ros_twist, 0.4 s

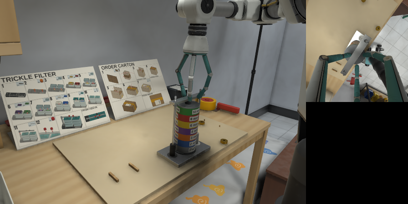R 304 -307 1065, 1 2 -100, -89 46 0, 44, tips 0 -29 200, 24 15 200, -24 14 199. Base. Camera 204 441 1301, 29 -90 -33, -95 -31 2

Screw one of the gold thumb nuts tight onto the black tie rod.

twist: {linear: {x: -0.094, y: -0.019, z: 0.070}, angular: {x: -0.02, y: 0.00, z: 0.52}}
gripper: {position: 0.044}
thumb: {thumb_x: 0.000, thumb_y: 0.000, thumb_z: 0.000}
index: {index_x: 0.000, index_y: 0.000, index_z: 0.000}
middle: {middle_x: 0.000, middle_y: 0.000, middle_z: 0.000}
cmd_vel: {linear: {x: 0.000, y: 0.000}, angular: {z: 0.000}}
